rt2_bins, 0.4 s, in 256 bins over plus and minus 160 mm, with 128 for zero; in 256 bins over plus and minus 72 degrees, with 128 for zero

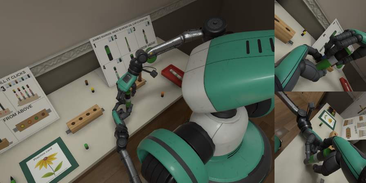R 455 26 917, 0 -1 -100, -2 100 -1, 47, tips 14 16 124, 24 78 125, 7 77 125, -10 40 65, -21 39 58. L 456 31 868, 26 -97 0, -97 -26 0, 22, tips 16 -27 124, 23 -65 125, 9 -65 124, -11 -43 56, -22 -42 51. Base. Camera -38 385 1663, 50 -42 -75, -66 -75 -1

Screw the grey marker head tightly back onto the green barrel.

0 130 128 135 128 128 128 131 129 127 128 128 128 128 128 128 128 128 128 129 128 128 129 128 128 129 128 128 128 233 125 150 139 130 117 133 130 116 135 128 128 128 128 128 128 128 128 128
